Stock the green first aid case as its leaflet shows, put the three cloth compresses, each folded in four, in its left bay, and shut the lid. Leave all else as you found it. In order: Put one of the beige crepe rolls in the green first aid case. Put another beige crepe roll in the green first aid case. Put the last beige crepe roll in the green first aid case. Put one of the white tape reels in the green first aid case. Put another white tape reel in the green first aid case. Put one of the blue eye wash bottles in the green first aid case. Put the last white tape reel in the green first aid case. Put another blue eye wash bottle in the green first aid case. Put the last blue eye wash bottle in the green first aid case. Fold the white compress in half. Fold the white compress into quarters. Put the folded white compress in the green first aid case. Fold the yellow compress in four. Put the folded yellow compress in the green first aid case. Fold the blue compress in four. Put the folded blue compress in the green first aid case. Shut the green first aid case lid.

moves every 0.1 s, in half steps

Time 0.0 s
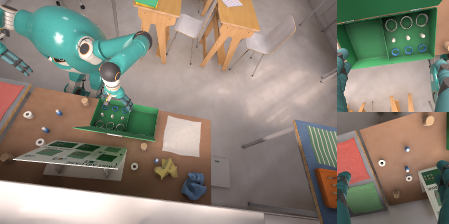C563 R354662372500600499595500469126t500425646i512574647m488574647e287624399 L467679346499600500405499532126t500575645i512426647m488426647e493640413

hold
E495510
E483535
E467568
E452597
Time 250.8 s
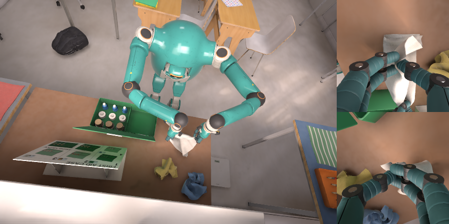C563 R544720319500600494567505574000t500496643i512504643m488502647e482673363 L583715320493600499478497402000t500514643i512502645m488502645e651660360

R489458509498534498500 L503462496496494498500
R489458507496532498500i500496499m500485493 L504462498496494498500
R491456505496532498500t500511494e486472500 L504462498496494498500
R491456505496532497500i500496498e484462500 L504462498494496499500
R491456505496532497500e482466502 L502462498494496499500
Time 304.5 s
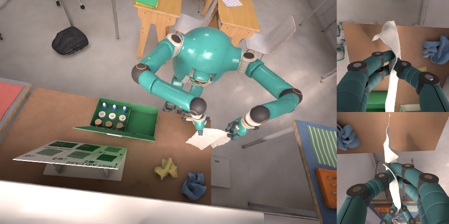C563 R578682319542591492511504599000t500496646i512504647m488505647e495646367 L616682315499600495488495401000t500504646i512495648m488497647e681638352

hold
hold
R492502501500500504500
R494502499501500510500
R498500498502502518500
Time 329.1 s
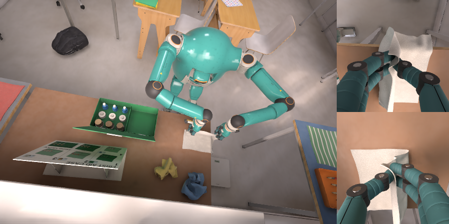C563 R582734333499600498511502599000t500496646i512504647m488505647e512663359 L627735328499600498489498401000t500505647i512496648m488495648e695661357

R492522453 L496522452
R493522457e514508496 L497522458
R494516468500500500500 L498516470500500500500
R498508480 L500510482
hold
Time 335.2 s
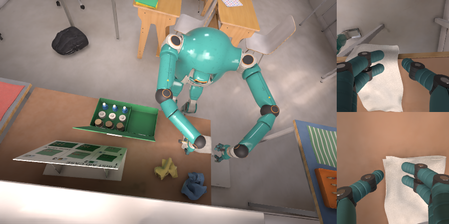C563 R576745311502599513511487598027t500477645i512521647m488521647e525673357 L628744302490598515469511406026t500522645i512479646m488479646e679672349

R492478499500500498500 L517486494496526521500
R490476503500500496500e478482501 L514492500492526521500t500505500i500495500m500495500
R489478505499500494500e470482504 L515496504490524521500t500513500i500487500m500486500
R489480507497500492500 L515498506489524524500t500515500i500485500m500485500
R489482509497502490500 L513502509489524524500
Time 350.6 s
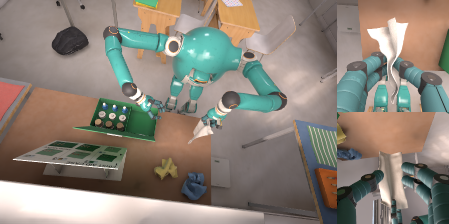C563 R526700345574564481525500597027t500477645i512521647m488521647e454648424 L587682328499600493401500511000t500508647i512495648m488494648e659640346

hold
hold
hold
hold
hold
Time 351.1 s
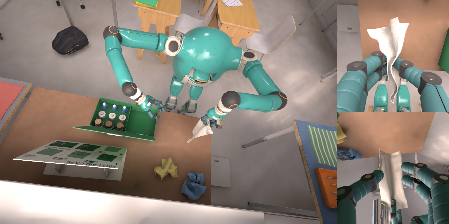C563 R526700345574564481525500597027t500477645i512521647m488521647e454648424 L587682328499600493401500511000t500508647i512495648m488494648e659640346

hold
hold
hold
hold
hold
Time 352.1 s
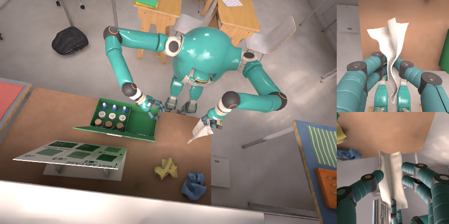C563 R526700345574564481525500597027t500477645i512521647m488521647e454648424 L587682328499600493401500511000t500508647i512495648m488494648e659640346

hold
hold
hold
hold
hold
hold
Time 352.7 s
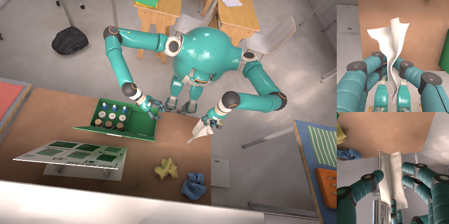C563 R526700345574564481525500597027t500477645i512521647m488521647e454648424 L587682328499600493401500511000t500508647i512495648m488494648e659640346

R500496500 L500496500
R500482500498500500500e498502504 L500480500498500500500e498484504
R500460500e495506509 L500458502e495470509
R500446502498500500500e495514509 L498442502496500500500e493458513
R500442500498500500500e497528506 L500440502e494454517
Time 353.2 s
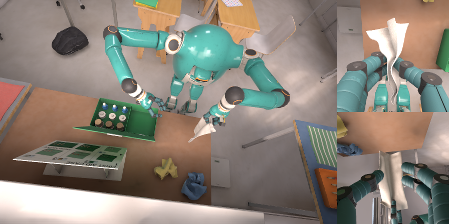C563 R526691345574564480525502597027t500477645i512521647m488521647e453649425 L586673328499600491401500511000t500508647i512495648m488494648e658634348

R500452500e502538502 L502452502e494454519
R500458500e510542499 L500458500e494454521
R500470500e519552494 L500472498e495462523
R500488500504500500500e529556492 L500490498502500500500e493472523
R500508500e527554491 L500508496504500500500
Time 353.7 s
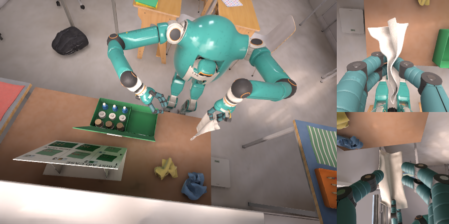C563 R526681345574564480525501597027t500477645i512521647m488521647e457662425 L586663328499600491401500511000t500508647i512495648m488494648e657623354

Re513534492
R502508500502500502500
hold
hold
hold
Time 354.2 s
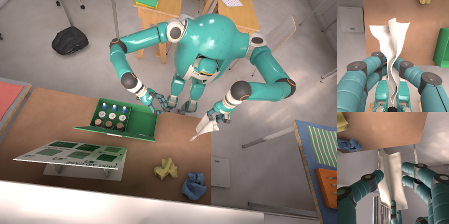C563 R526683345574565481525500597027t500477645i512521647m488521647e459666424 L586665328499600493401500511000t500508647i512495648m488494648e656624354

hold
B500498500
B500494500
B500490500
R496500500 B500485500
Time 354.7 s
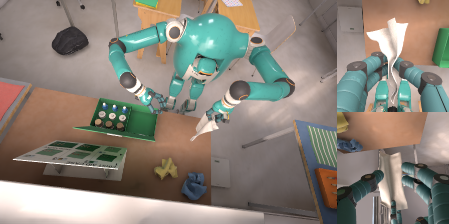C563 R524683345574565481525500597027t500477645i512521647m488521647e457666424 L584665328499600493401500511000t500508647i512495648m488494648e654624354

B500481500
B500478500
B500475500
B501471500
B501469500
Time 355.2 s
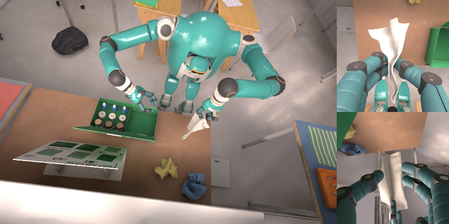C563 R511683346574565481525500597027t500477645i512521647m488521647e444666426 L572665329499600493401500511000t500508647i512495648m488494648e642624355

B500467500
B500465501
B500463501
B500463500
B500463500
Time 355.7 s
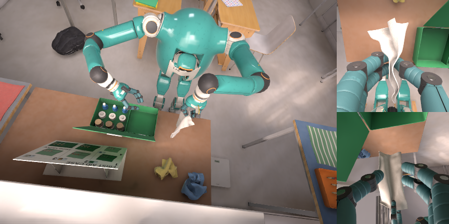C563 R491683348574565481525500597027t500477645i512521647m488521647e425666427 L552665331499600493401500511000t500508647i512495648m488494648e622624357

B501463500
B501463500
B500464500
L500500500 B500465500
B500468500
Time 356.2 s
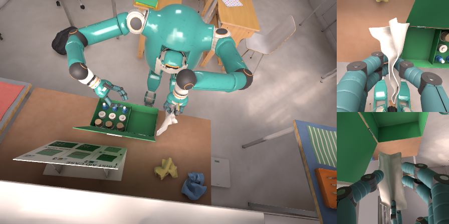C563 R471683350574565481525500597027t500477645i512521647m488521647e405666429 L532665333499600493401500511000t500508647i512495648m488494648e602624359

B500471500
B500473500
B501476501
B501480501
B500484500
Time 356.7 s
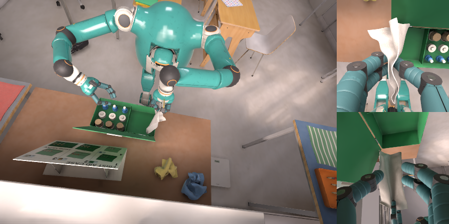C563 R457683351574565481524500597027t500477645i512521647m488521647e391666430 L518665334499600493401500511000t500508647i512495648m488494648e589624361

B500488500
B500492500
hold
hold
hold
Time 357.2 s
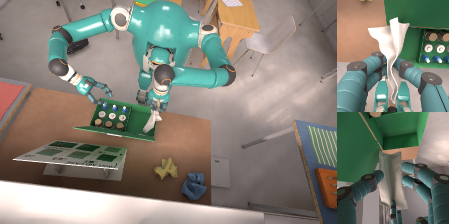C563 R454683352574565481524500597027t500477645i512521647m488521647e387666431 L515665335499600493401500511000t500508647i512495648m488494648e585624361

hold
hold
hold
hold
hold
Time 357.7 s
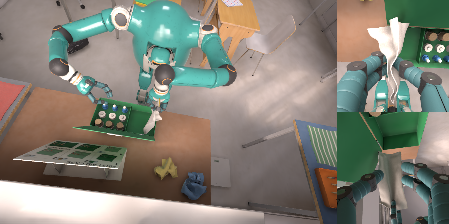C563 R454683352574565481524500597027t500477645i512521647m488521647e387666431 L515665335499600493401500511000t500508647i512495648m488494648e585624361

hold
hold
hold
hold
hold
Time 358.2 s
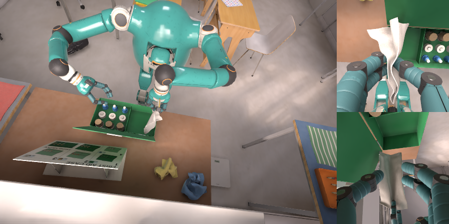C563 R454683352574565481524500597027t500477645i512521647m488521647e387666431 L515665335499600493401500511000t500508647i512495648m488494648e585624361

hold
hold
hold
hold
hold
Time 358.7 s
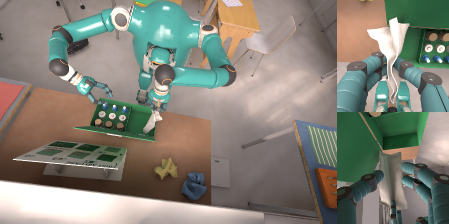C563 R454683352574565481524500597027t500477645i512521647m488521647e387666431 L515665335499600493401500511000t500508647i512495648m488494648e585624361

hold
hold
L500504504
L501510512502498500500
L505518522504496500500
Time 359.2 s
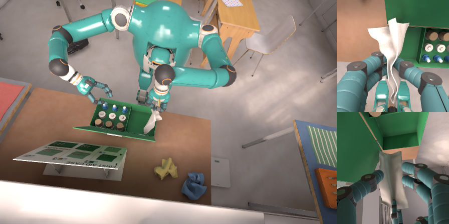C563 R454683352574565481524500597027t500477645i512521647m488521647e387666431 L515666336499600493401500511000t500508647i512495648m488494648e585624361

L505526530504494500500
L508532535506494499500
L509534539506494499500
L507534539506492499500
L506534536506492499500
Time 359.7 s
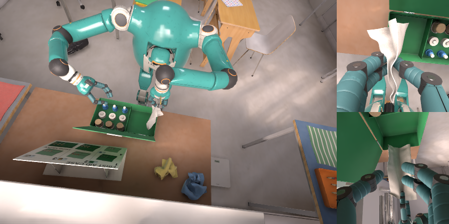C563 R454683352574565481524500597027t500477645i512521647m488521647e387666431 L517674346500600498400500504000t500508647i512495648m488494648e589629361

L505540528504496498500
L503546522502498496500
L500550518502500496500
L500550514501500494500
L491548511499500492500
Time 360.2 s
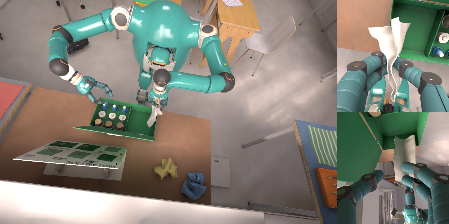C563 R454683352574565481524500597027t500477645i512521647m488521647e387666431 L518687351504600500400504502000t500508647i512495648m488494648e589635360

L481546510499500490500
L472544505499500488500
L466540504499500488500
L462538504497500490500
L462538506
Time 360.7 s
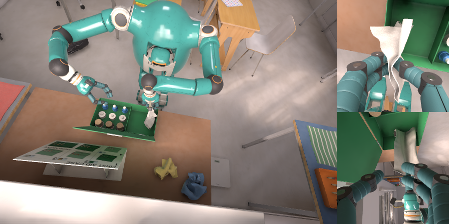C563 R454683352574565481524500597027t500477645i512521647m488521647e387666431 L510699353514599499401514502000t500508647i512495648m488494648e577640359

L464540506500500498500
L464540504500500498500
L462538504
L462538504500500498500
L462536506500500500500
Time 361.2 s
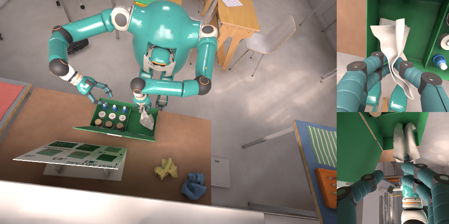C563 R454683352574565481524500597027t500477645i512521647m488521647e387666431 L500710354517599499401517502000t500508647i512495648m488494648e565646361

L462536506
L460534505498500504500
L458532505501500506500
L458532505501500508500
L462534504499500508500
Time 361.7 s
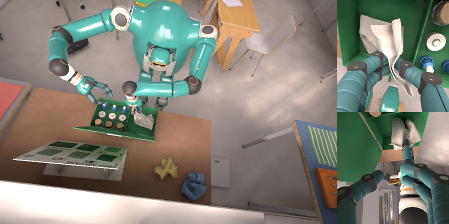C563 R454683352574565481524500597027t500477645i512521647m488521647e387666431 L489719355513599499401513502000t500508647i512495648m488494648e555652364

L476536503499500510500
L492538501501500512500
L516538498502500514500
L534536496501500512500
L542532495501500508500
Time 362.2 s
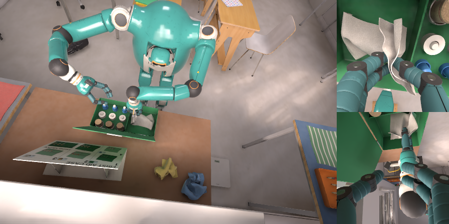C563 R454683352574565481524500597027t500477645i512521647m488521647e387666431 L489729355503600500400503502000t500508647i512495648m488494648e561658364

L544528497501500506500
L542528495
L536526496
L526518497
L516512498
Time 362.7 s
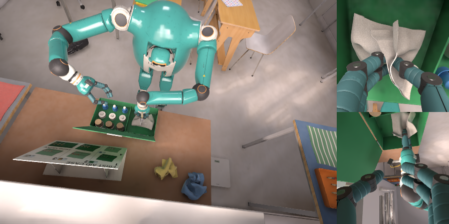C563 R454683352574565481524500597027t500477645i512521647m488521647e387666431 L499736354500600500400500502000t500508647i512495648m488494648e572662363

hold
hold
hold
hold
hold
R496500500 L498496500500502500500
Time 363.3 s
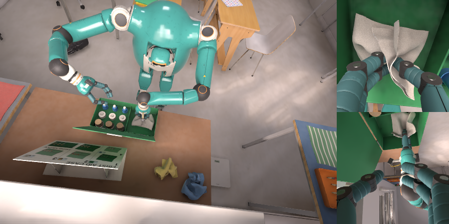C563 R454683352574565481524500597027t500477645i512521647m488521647e387666431 L500737354500600500400500502000t500508647i512495648m488494648e572662363

R492500501 L492492501500502498500
R486498502 L484484502500504496500
R482498502 L476476501500504496500
R478498503 L472472501499504494500
R476498505 L470470501499506492500
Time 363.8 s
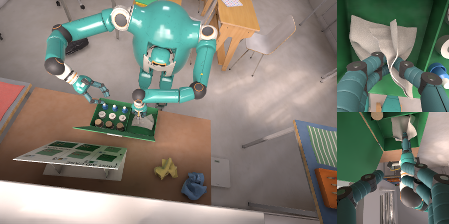C563 R449682352574565481524500597027t500477645i512521647m488521647e387665432 L494731355504600500400504506000t500508647i512495648m488494648e566659363

R474498505 L468472504499504490500
R474498503 L466474502499502490500
R474498503 L464474500499500488500
R474498503 L464476500499500488500
R474498503 L462480500499500488500
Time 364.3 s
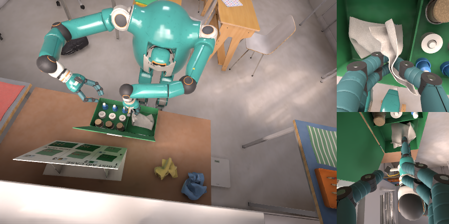C563 R442682353574565481525500597027t500477645i512521647m488521647e386664435 L485724355515599499401515507000t500508647i512495648m488494648e551654366

R476498503 L462484500499500488500
R478498505 L462490500497500488500
R480498504 L464496500497500490500
R484498502 L474498499499500492500
R490500501 L484498500
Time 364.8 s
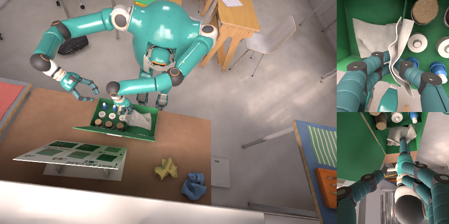C563 R437681354574565481525500597027t500477645i512521647m488521647e385663437 L476722355524597498403524507000t500508647i512495648m488494648e534652374

hold
L498500500
hold
hold
hold
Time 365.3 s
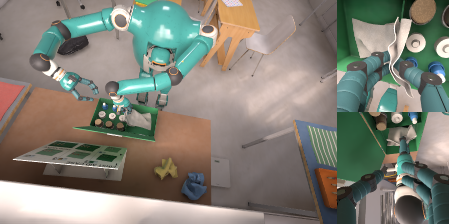C563 R437681354574565481525500597027t500477645i512521647m488521647e385663437 L476722355524597498403524507000t500508647i512495648m488494648e533652375

hold
hold
hold
L504502500
L510504499500500502500
L522508497501498506500
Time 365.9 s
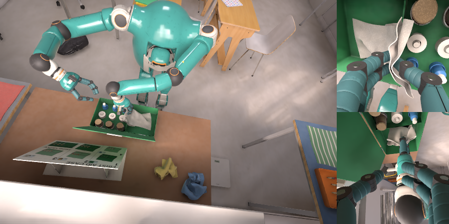C563 R437681354574565481525500597027t500477645i512521647m488521647e385663437 L477722355523597498403523507000t500508647i512495648m488494648e535653374

L532512496501496510500
L536516498501496512500
L538516498501496512500
L540516499501496510500
L540518499501496510500
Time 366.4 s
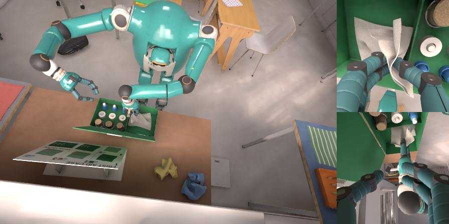C563 R437681354574565481525500597027t500477645i512521647m488521647e385663437 L486726354513599499401513503000t500508647i512495648m488494648e551655366

L538520498501496508500
L538520498501496508500
L536520498501498508500
L536522498500498504500
L534524498500496500500
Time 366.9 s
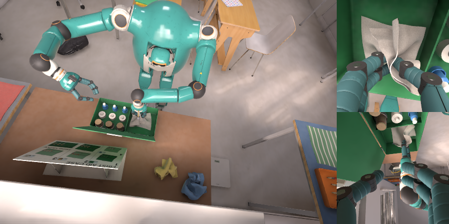C563 R437681354574565481525500597027t500477645i512521647m488521647e385663437 L496732354506600499400506500000t500508647i512495648m488494648e565658363

L532528500500496498500
L532528498500496496500
L530530500499496494500
L528530499499498492500
L524532499499500490500
